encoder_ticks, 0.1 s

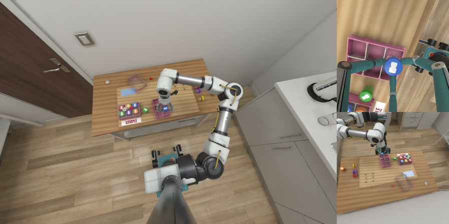R joints 112 36 -90 105 -77 94 82, 476 -63 110, 0 1 -100, -98 22 0, 36, tips 0 -24 199, 21 12 199, -21 12 199. Torso joints 250. Base. Camera 147 -18 897, 35 -7 -93, -21 -98 0
3317,2462,1019,3243,1170,3123,2977,36,0,-24,199,21,12,199,-21,12,199,250,0,0,2048

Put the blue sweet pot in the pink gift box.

3306,2460,1011,3246,1157,3115,2985,21,0,-13,197,7,4,195,-7,4,195,250,0,0,2048
